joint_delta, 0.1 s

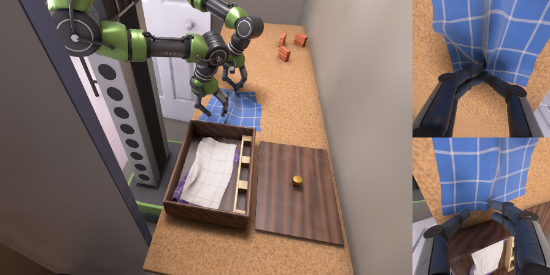R joints -31 -27 104 10 -95 30, 256 -122 878, 35 1 -94, 94 0 35, 37, tips 0 -28 146, 12 26 147, -12 26 147. L joints -31 -11 90 15 -103 32, 308 68 865, 20 0 -98, -98 0 -20, 0, tips 0 6 143, 12 -5 145, -12 -5 145. Torso joints 833. Base. Camera 354 -759 1451, -14 66 -74, 98 20 0

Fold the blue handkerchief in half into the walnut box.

R539535490487470468501t500500500i500500500m500501500 Lt500491496i500507497m500509496 B500500500
